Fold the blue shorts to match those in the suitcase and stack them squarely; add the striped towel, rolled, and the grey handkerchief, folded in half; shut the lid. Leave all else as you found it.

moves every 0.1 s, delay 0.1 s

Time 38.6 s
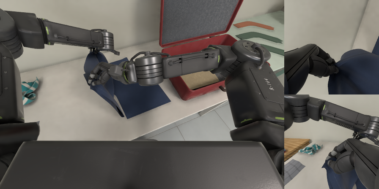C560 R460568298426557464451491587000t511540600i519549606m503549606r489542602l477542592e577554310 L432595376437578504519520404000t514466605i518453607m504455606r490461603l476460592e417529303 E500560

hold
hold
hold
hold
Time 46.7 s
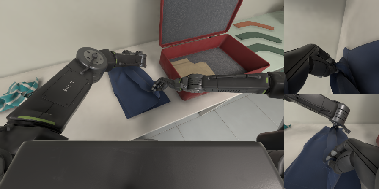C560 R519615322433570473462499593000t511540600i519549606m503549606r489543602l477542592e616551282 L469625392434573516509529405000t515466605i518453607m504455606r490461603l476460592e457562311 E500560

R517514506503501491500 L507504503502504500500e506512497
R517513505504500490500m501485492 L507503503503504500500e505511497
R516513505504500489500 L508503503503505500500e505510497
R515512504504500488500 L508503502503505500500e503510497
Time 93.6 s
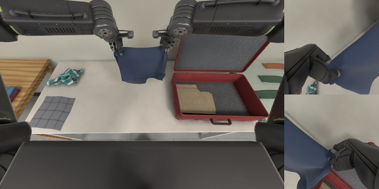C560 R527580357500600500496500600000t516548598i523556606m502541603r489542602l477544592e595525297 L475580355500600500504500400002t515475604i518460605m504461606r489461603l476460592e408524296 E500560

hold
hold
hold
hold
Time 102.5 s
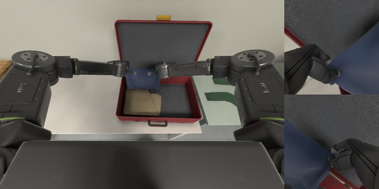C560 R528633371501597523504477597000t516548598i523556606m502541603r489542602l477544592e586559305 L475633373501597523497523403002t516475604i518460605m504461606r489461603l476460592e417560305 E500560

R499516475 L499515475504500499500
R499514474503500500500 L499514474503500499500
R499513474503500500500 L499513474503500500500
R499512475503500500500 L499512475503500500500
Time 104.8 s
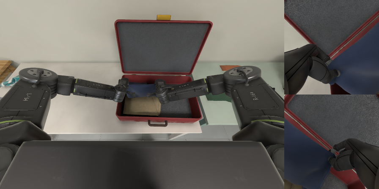C560 R527647348502594533504467594000t516548598i523556606m502541603r489542602l477544592e588571301 L474647350501595532496533405001t516475604i518460605m504461606r489461603l476460592e411572299 E500560

R499513482 L499513482502500499500
R499513481 L499513482
R499512482e502517491 L499513482501500500500
R499513482 L499513482499500500500
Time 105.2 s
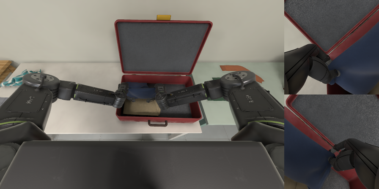C560 R527651343502594534504466594000t516548598i523556606m502541603r489542602l477544592e588575300 L474651345502594534497534406001t516475604i518460605m504461606r489461603l476460592e410576296 E500560

R500513482499500500500 L499513482e502507498
R500514482e503517489 L500513482
R500514483e504518488 L500513482499500500500
R499514483499500500500e502517489 L500513483e498514491
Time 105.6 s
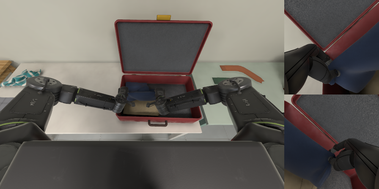C560 R527655338502594534504466594000t516548598i523556606m502541603r489542602l477544592e589581297 L474656339502594533497533406001t516475604i518460605m504461606r489461603l476460592e411579295 E500560

R499514483498500500500e501515490 L499514483498500500500e496517488
R499514483e502516488 L499514483
R499514484498500500500e503516487 L499514483498500500500
R500515484497500500500 L499514484497500500500
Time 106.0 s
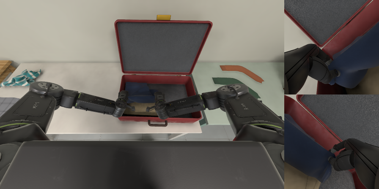C560 R527660333502595532503468595000t516548598i523556606m502541603r489542602l477544592e590586293 L474660334501595532497532405001t516475604i518460605m504461606r489461603l476460592e410583292 E500560

R500515484497500500500 L500514485496500500500
R500515484496500501500 L500515484496500500500
R500515484495500501500 L499515485495500501500
R500515485495500500500 L499515485495500501500
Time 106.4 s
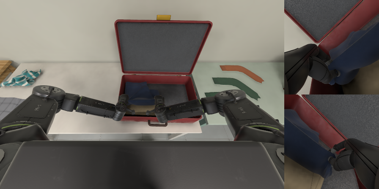C560 R527665328502596529504471596000t516548598i523556606m502541603r489542602l477544592e590590290 L474665329501596528497528404001t516475604i518460605m504461606r489461603l476460592e410586291 E500560

R500514487495500500500 L499514486495500500500
R500512489496500500500 L500512488496500500500
R499509490496500500500 L500509490497500500500
R499506493 L500506493497500500500
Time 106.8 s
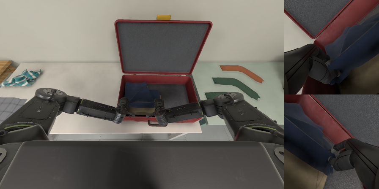C560 R527670324501597524504476597000t516548598i523556606m502541603r489542602l477544592e589593288 L473670325501597523497523403001t516475604i518460605m504461606r489461603l476460592e411588289 E500560

hold
R500501497
hold
hold
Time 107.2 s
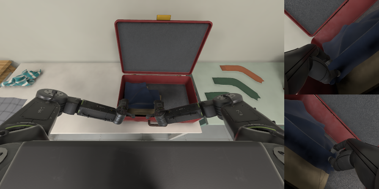C560 R527672322501598521504479598000t516548598i523556606m502541603r489542602l477544592e589593288 L473672324501598521497521402001t516475604i518460605m504461606r489461603l476460592e411589289 E500560

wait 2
R500500498499500500500 L500500497
R500500497 L500500496499500500500
R500500495498500501500 L500500494498500500500
R500500493497500501500 L500500493497501500500
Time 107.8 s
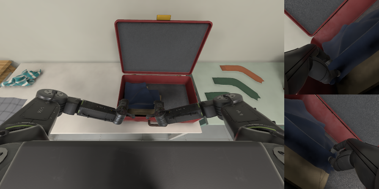C560 R527672321501598521504479598000t516548598i523556606m502541603r489542602l477544592e589593288 L473672323501598520497520402001t516475604i518460605m504461606r489461603l476460592e411589289 E500560

R500500492496500500500 L500500493496501500500
R500500492496500500500 L500501493496501501500
R500501492496500500500e500497503 L500501493496500501500e502497503
R500501492496500500500 L500501492496500501500e502498503
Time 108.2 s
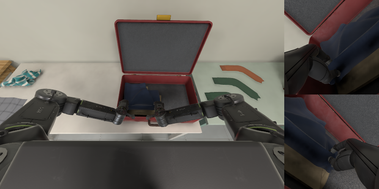C560 R527672319501599517504483599000t516548598i523556606m502541603r489542602l477544592e590593288 L473672321501599516496516401001t516475604i518460605m504461606r489461603l476460592e410589289 E500560

R500501492496500500500 L501500492496500500500e501497503
R500500492496500500500 L500501492496500500500
R501500492496501501500 L500500492497501500500
R501500492496501501500 L500501493497501500500
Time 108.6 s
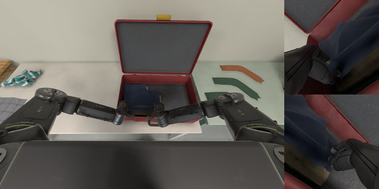C560 R527673317501599512504488599000t516548598i523556606m502541603r489542602l477544592e590592288 L474673319500599512496512401001t516475604i518460605m504461606r489461603l476460592e411588290 E500560

R501500493 L501500494497500500500
R500500495498500500500
R500500497 L500499497
hold
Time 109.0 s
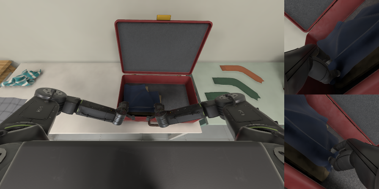C560 R527673315500600509505491599000t516548598i523556606m502541603r489542602l477544592e591592288 L474673317500600509495509401001t516475604i518460605m504461606r489461603l476460592e410588290 E500560

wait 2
R500499498 L500500499
R501497497499500500500 L501500499500501500500
R502495496498501500500
R502494495 L502500499
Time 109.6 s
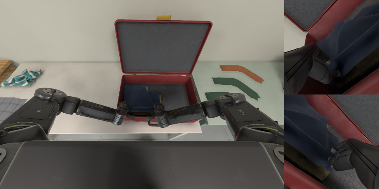C560 R527673314500600508504492600000t516548598i523556606m502541603r489542602l477544592e591592288 L474673317500600509495509401001t516475604i518460605m504461606r489461603l476460592e410588289 E500560

R502494494498501500500 L502500499500501500500
R502495495498501500500 L502500499499501500500
R502497496497501500500 L502501498498501500500
R502500497496501500500 L502502499497501500500
